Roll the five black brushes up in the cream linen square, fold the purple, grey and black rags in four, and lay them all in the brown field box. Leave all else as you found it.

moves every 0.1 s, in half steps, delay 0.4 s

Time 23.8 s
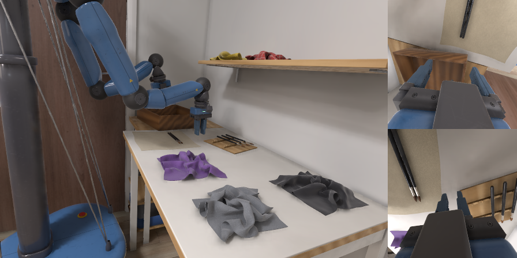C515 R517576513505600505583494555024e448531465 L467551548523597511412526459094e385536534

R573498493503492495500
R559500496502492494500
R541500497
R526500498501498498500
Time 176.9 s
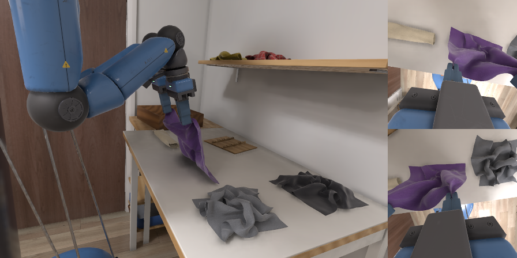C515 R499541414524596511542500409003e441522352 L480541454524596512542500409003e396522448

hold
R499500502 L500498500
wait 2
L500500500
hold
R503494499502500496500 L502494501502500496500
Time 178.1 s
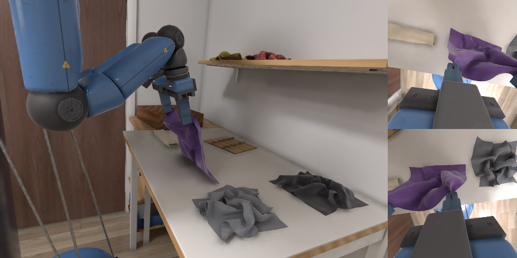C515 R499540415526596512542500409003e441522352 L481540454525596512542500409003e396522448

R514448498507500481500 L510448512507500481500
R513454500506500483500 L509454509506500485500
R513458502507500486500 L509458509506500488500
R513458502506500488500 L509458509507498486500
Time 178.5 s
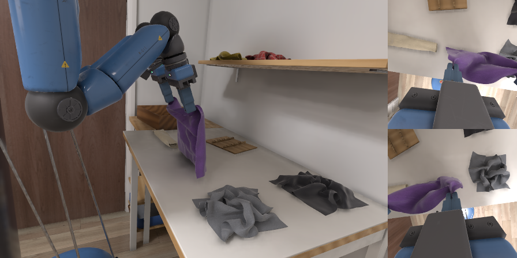C515 R502529414537591517542500409003e441522352 L482530456537591517542500409003e395522448

R513460502506500488500 L510460507506498488500
R510462503505500489500 L508462506505500489500
R508470502503500490500 L506470505505500491500
R506480501502500492500 L504480505504500493500
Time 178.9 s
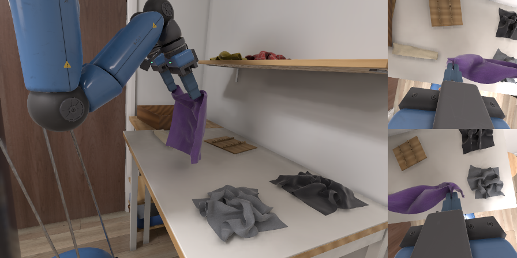C515 R505519414548585522542500409003e441522353 L484519459547585522542500409003e396522448

R503488499 L503488504
hold
hold
hold
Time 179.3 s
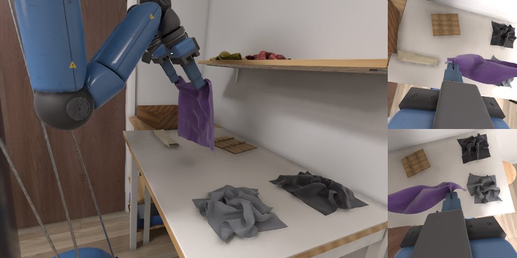C515 R507512415554581524542500409003e443522355 L485513460553581525543500410003e398522448

hold
hold
hold
hold
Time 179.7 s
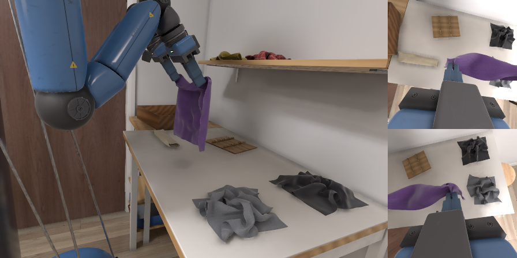C515 R507511414555580525542500409003e443522355 L486511460555580526543500410003e399522448

hold
hold
hold
hold
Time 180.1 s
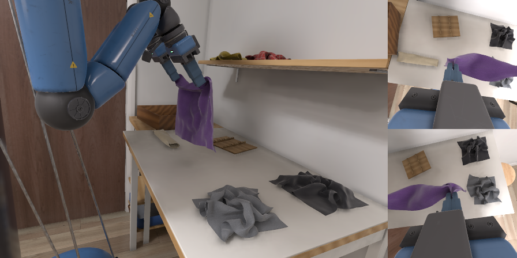C515 R507511414555580525542499409003e443522355 L486511460555580526543500410003e399522448

hold
hold
hold
hold
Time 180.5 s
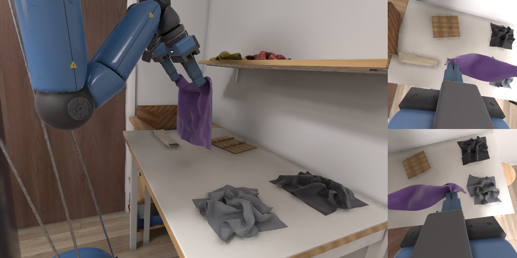C515 R507511414555580525542499409003e443522355 L486511460555580526543500410003e399522448

hold
hold
hold
hold
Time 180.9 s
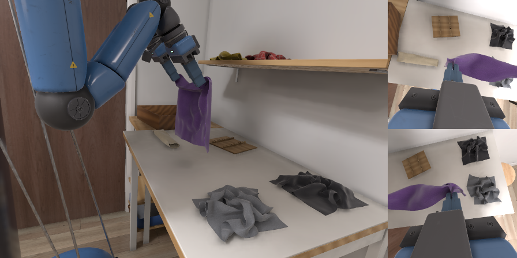C515 R507511414555580525542499409003e443522355 L486511460555580526543500410003e399522448

hold
hold
hold
hold
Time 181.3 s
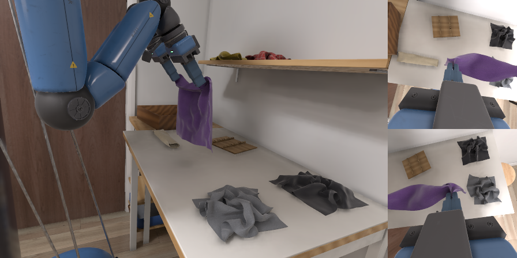C515 R507511414555580525542499409003e443522355 L486511460555580526543500410003e399522448

hold
hold
hold
hold
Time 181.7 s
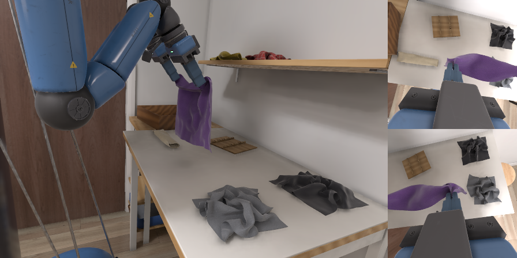C515 R507511414555580525542499409003e443522355 L486511460555580526543500410003e399522448

hold
hold
hold
hold
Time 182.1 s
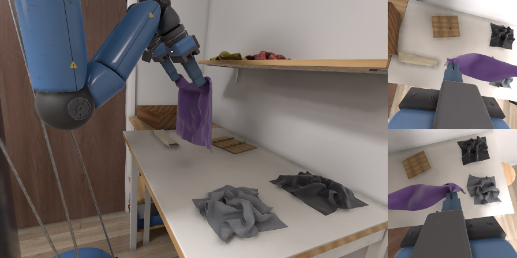C515 R507511414555580525542499409003e443522355 L486511460555580526543500410003e399522448

hold
R496506498499500502500 L495506497
R491512495498500504500 L489512495499500502500
R482522491499500506500 L481520493497500505500
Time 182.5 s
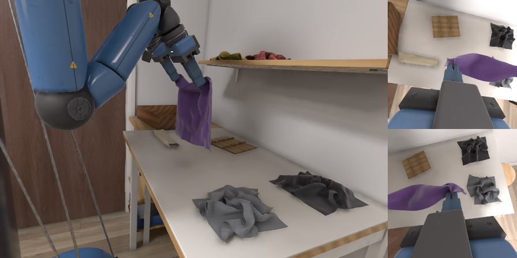C515 R507511414555580525542499409003e443522355 L486511460555580526543500410003e399522448

R475530487498498508500 L476530490495500509500
R472536485495498511500 L471538487495500511500
R470540484494500512500 L469542486494500512500
R472544485495500513500 L470544489494500512500
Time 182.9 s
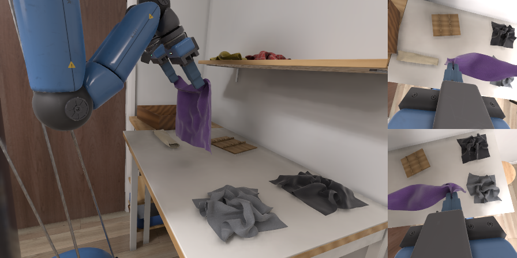C515 R506512414554581524542499409003e442522354 L485513460554580525543500410003e397522448

R475546487495500513500 L473544491494500512500
R480542490494500512500 L478540491494500512500
R486536493494500512500 L486536493494502512500
R493532496494500512500 L495532497495502511500
